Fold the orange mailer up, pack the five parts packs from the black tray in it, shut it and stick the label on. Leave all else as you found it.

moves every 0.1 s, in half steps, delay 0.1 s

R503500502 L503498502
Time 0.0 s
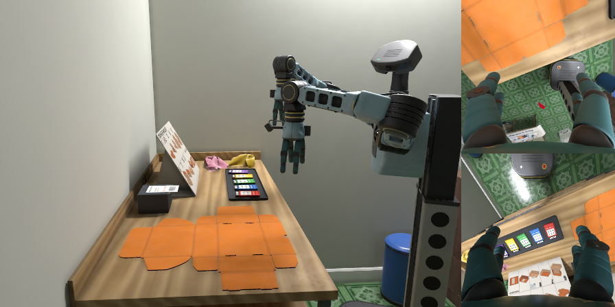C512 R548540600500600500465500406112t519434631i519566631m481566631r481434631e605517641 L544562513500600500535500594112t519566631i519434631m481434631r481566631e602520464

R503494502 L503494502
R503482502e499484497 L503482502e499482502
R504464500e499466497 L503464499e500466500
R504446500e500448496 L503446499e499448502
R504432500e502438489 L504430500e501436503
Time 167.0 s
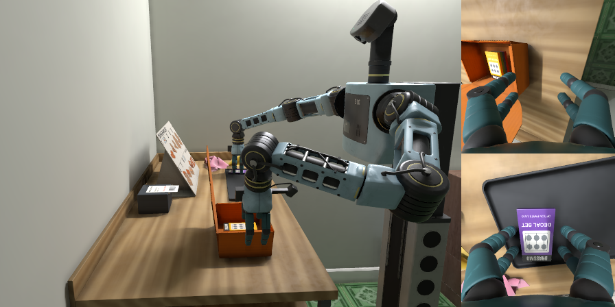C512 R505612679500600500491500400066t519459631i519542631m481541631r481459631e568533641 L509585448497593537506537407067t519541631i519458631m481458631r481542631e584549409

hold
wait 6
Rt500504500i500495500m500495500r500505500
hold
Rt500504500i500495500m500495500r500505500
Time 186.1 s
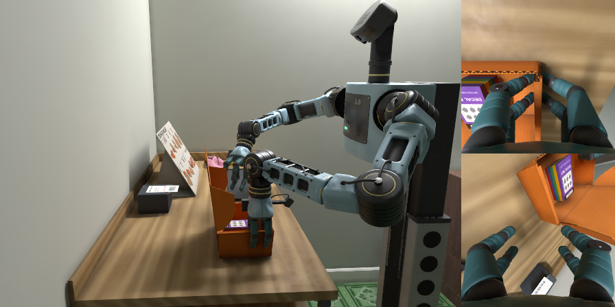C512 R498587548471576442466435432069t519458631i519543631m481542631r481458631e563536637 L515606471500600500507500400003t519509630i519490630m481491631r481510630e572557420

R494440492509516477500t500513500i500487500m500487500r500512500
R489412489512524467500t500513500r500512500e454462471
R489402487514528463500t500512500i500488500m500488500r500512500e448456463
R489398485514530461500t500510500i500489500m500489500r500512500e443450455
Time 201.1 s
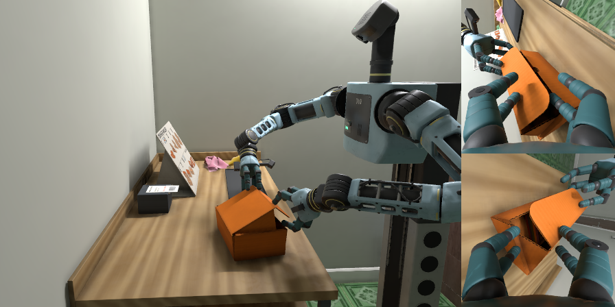C512 R513589522506564424505424436057t519465631i519539631m481537631r481462631e553539626 L535592486458552574537584461059t519538631i519462631m481462631r481521628e624553408

R500504496510500499500t500494501e488482493 L461550512r500530505
R499506488522500501500r500504500 Lm500507501r500539507
R497510482530500500500r500506500 Lm500510501r500547507
R497510478534500500500t500500499r500508501 Lm500512501r500557506
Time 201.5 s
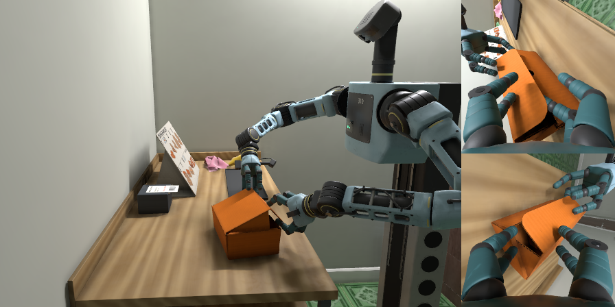C512 R514588522504568427506427432061t519461632i519538631m481538631r481457630e551536625 L532596489455551573534586462059t519538631i519462631m481454630r481507622e620557410

R492504500498500498500t500502500i500495500m500494500 L492504498500500498500t500498500i500502500m500516501r500560505
Rt500506499i500490499m500490499r500512500 Lm500517501r500563504
Lm500518501r500567501
Lm500515500r500566497
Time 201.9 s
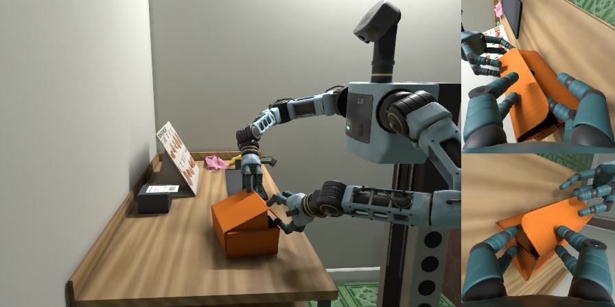C512 R514589522504574433506433426056t519463631i519535631m481535631r481458631e549534623 L531595489454550573533586461057t519537631i519463631m481460631r481511624e620557410

Rr500508500 Lm500512499r500565495
Rt500496501i500508501m500506501r500502501
Ri500509501m500508501
R496502494m500509500r500502500 Lm500508498
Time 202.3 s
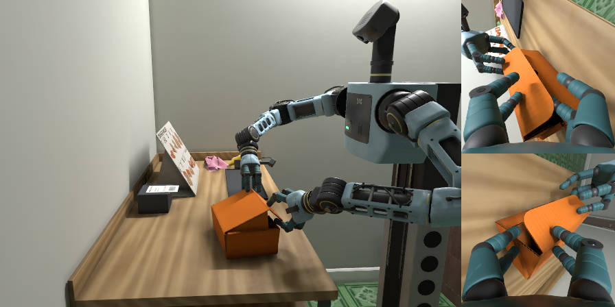C512 R513589523504571430505430429048t519466631i519530630m481532631r481460631e550535624 L531593489454550573532586461056t519536631i519464631m481466632r481517626e620556409

Rm500504500r500503500 L494524496
Ri500502500m500501500 L496516498502500496500m500507498
Rm500499500r500504500 L500508500502500498500m500506499
L500498502500500498500m500505499
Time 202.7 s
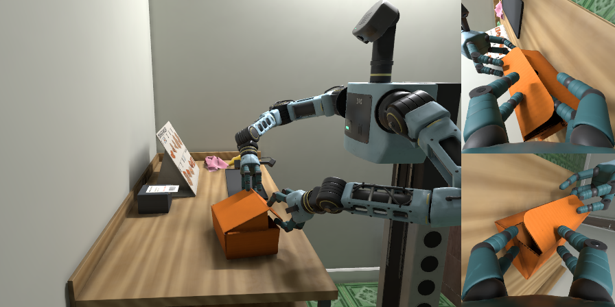C512 R513589523504571430505430429059t519462631i519537631m481539631r481460631e550535624 L531593489454550573532586461056t519536631i519464631m481467631r481518626e620556409

Rr500505500 L498490504500500498500m500502500
L498484504m500499500
Rr500505500 L496482504m500496500
Rt500499499m500499500r500505500 L496482502m500494501
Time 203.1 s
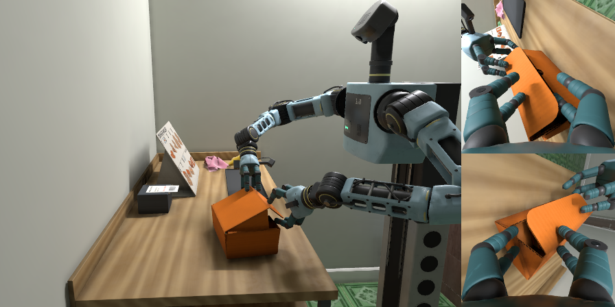C512 R513589523504571430505430429059t519462631i519538631m481539631r481460631e550535624 L531590490453550572531586460056t519536631i519464631m481471630r481531630e620555409

L498484498m500494501
Rm500498500 L511492491
Rt500499500r500504500 L527502482r500533491
Rm500497500r500502500 L546516465r500529492
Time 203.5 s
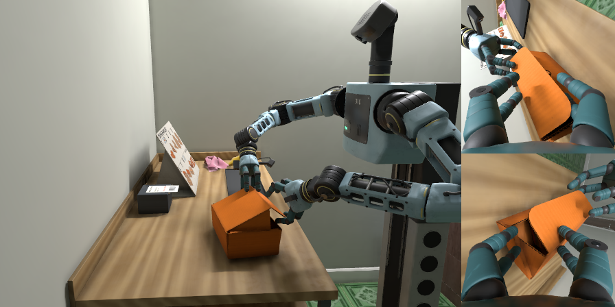C512 R512589522505571430505430429060t519462631i519538631m481540631r481463631e550535624 L530586491453550573531586460056t519536631i519464631m481465631r481547630e619555408

R502500500498498500500 L555524455502498498500r500507499
R498496504492494500500m500497500r500498500 L557528478502490492500r500474506
R494492506486486499500m500497500 L551528513503480488500r500467507
R491490511480482497500m500497500r500497500 L533524548503478486500r500472504
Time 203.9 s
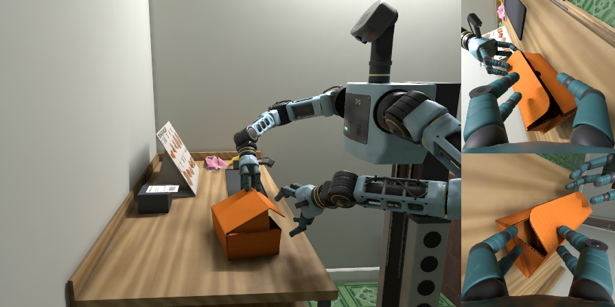C512 R512589522505570429506429430060t519462631i519538631m481539631r481465631e550535624 L537589486453550572533586462056t519536631i519464631m481465631r481564627e629550408

R489490513478480495500t500500501 L516518563
R493500508484484497500 L505512552502490494500
R498510504494490498500 L502506532
R504512500t500501500 L503502514
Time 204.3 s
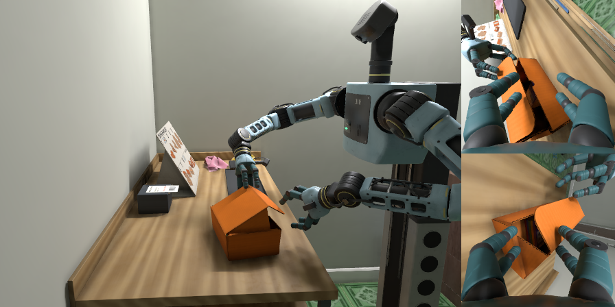C512 R511587523514563423511422438061t519461631i519538631m481538631r481462631e551539624 L541593493449552569542584467056t519536631i519464631m481464631r481538631e632555413

R504510500502500502500
R504506500m500498500
hold
Rt500498500
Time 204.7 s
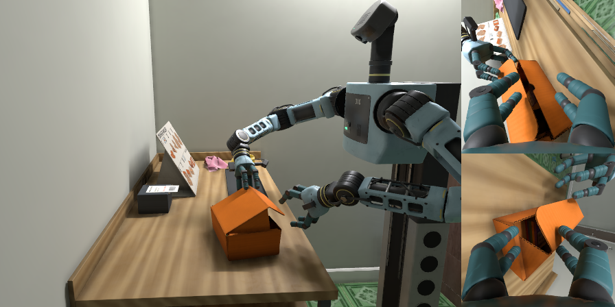C512 R511589524515563423512422438059t519463631i519538631m481538631r481462631e551540623 L541593495449553568543584467056t519536631i519464631m481464631r481537631e632557414

hold
hold
Rt500497500
hold
L502500498
Rt500496500
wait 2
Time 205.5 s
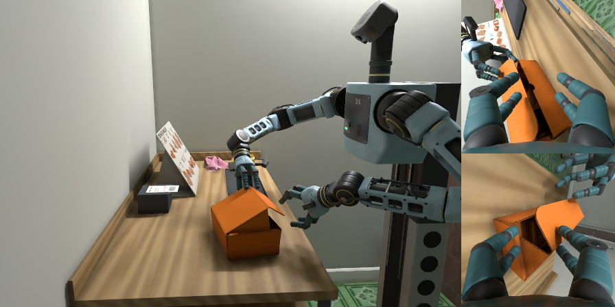C512 R511589524515563424512422438059t519463631i519538631m481538631r481462631e551540623 L541593494449553568543584467056t519536631i519464631m481464631r481537631e632557414

Rt500496500
hold
Rt500495500
R502500500500498500500
R500494502498492500500 L500498500500502498500
R498488502494490498500t500495500 L500494500502504496500
R496484504488492497500m500499500 L498492498502506496500
R498484500484496497500t500499500 L498492498504506496500
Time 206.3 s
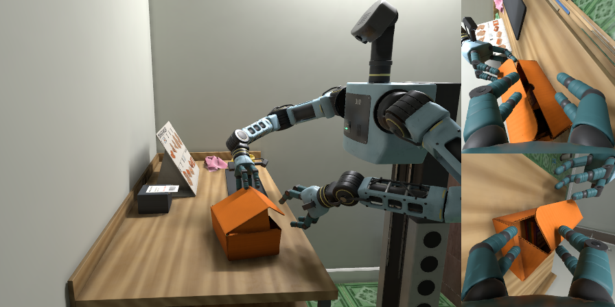C512 R511588524517562423513422439062t518460631i519538631m481537631r481462631e551540623 L541593494450553569543584467056t519536631i519464631m481464631r481537631e631557413

R500490498480498495500t500503500 L500492498504506496500
R502498496484500497500 L500492500504506496500
R504508496 L500492500502506496500
R504514496m500501500 L496496498
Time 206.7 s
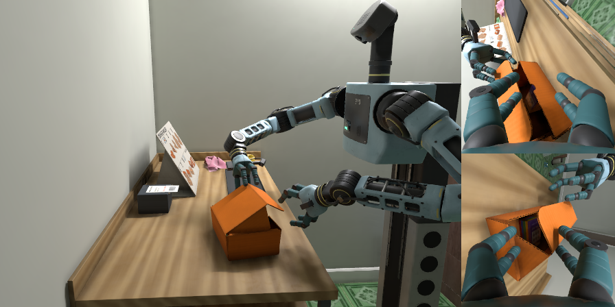C512 R510586523520555419513416447062t518460631i519538631m481537631r481462631e552543622 L541592494454553571544583467056t519536631i519464631m481464631r481537631e628555411

R504518498 L488500497
R504514500 L480506495
R504510500m500499500 L476514494
Rm500498500 L476520494
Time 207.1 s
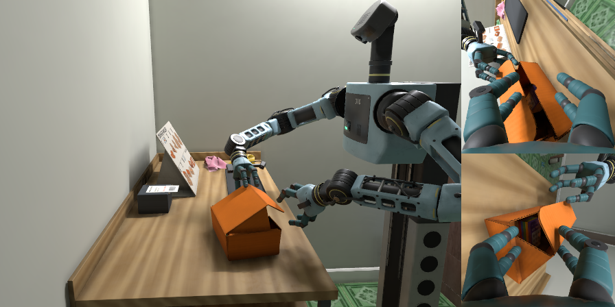C512 R510588523519553417512415449059t518463631i519538631m481540631r481463631e552545622 L539591494456553572545583466056t519536631i519464631m481464631r481537631e626555410

Rm500497500r500497500 L478526493
R504506498t500496501r500496500 L478528493
Rm500496500r500495500 L478526493
Rt500495501 L478524493m500499500
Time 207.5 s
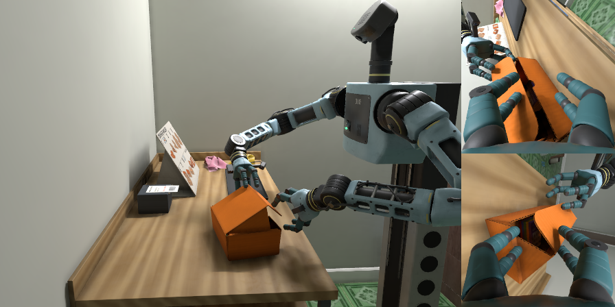C512 R510588523519553417513415449057t518465631i519538631m481540631r481465631e552545622 L535595493456553572544583466056t519536631i519464631m481464631r481537631e623557411

Rt500494500r500494500 L478520493500500500500
Rt501493500 L482514495
Rm500497500r500493500 L488508497
Rt501492500
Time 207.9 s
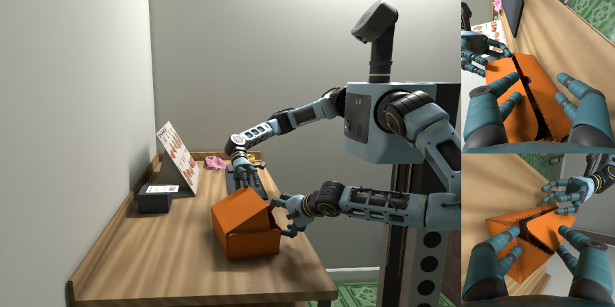C512 R511588523520553418513415448057t518465631i519538631m481538631r481464631e552545622 L532598492456553572544583466056t519536631i519464631m481463631r481537631e620559412

Rr500492501
Rt500491501
Rr500492501
Rr500491500 Lm500500499
R504508496506500500500t500491500e494490496
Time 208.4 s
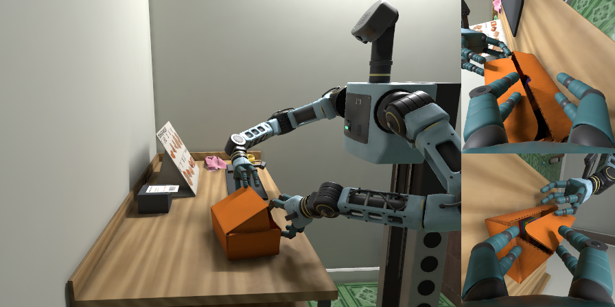C512 R511588523519553417513415448058t519464631i519538631m481537631r481464631e552545622 L531599492456553572544583466056t519536631i519464631m481463631r481537631e620560412

R503508492516500503500t500490500m500499500r500491500 Lm500501499
R505508488528498506500 Lm500501500
R505510486537498508500t500490500r500491500 L500500498
R505512484541500509500m500499500r500491500
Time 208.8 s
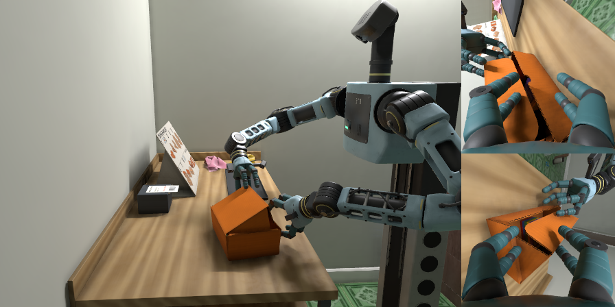C512 R511588522519558421514419443059t519463631i519538631m481537631r481463631e551542621 L531599492456553572544583466056t519536631i519464631m481464630r481537631e620560412

R505512484541500511500t500490499m500500501r500491500
R503514486541500511500t500490499m500500501r500491500 Lm500499501
R503516486541500509500m500500501r500491500 L500500500
R503516488543500507500m500499500e467456454 L516496497m500498501
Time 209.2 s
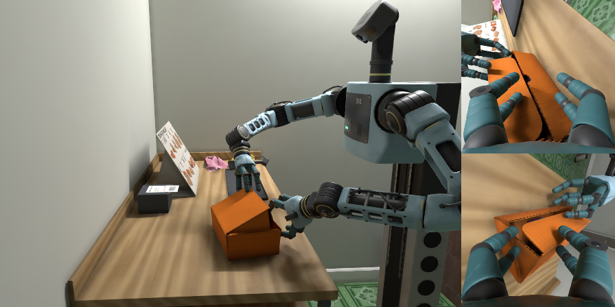C512 R511589520516574435518433428060t519462631i519538631m481538631r481462631e546535617 L531599492456553572544583466056t519536631i519464631m481466631r481537631e620560412

R502514492546498505500e464452442 L543490489
R502512494550498505500m500499499 L558478470500504504500m500497500
R502512496552498503500t500493500 L555464445498510508500e558422472
R502510498552498503500t500503501 L537452420499514512500m500499500e565438488
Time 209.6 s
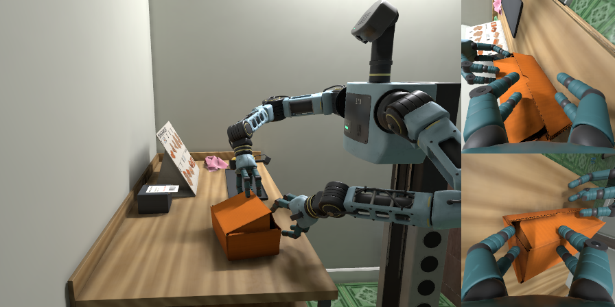C512 R511590519514588454520452415067t519455631i519538631m481539631r481462631e541528610 L535597490455553572544583466056t519536631i519464631m481464631r481537631e623555410

R504508498552496503500t500507501 L520446405499518516500
R504506498554496503500t500508500r500503500 L512442395499520518500m500501500
R504508498554496503500t500505500r500507500 L507440391499520520500e553522539
R506510498554496503500m500498501 L508448407499518518500e536528536
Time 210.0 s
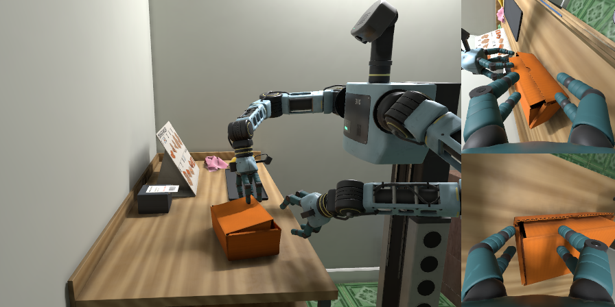C512 R512592519514597479522477405063t519459631i519538631m481539631r481454631e537523598 L540590476458551575536586462056t519536631i519464631m481463631r481537631e634548409

R506512496554494503500m500497501 L506466439
R506510498544496501500 L504482472
R504508500530496502500
Rr500501500
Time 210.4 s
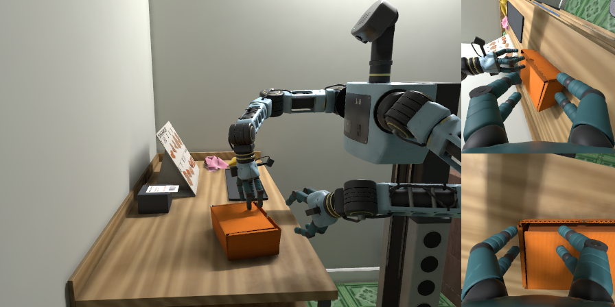C512 R512594518513599507524504403060t519462631i519538631m481538631r481461631e535520582 L540584465460548578526588460056t519536631i519464631m481464631r481537631e638551413

hold
hold
hold
hold
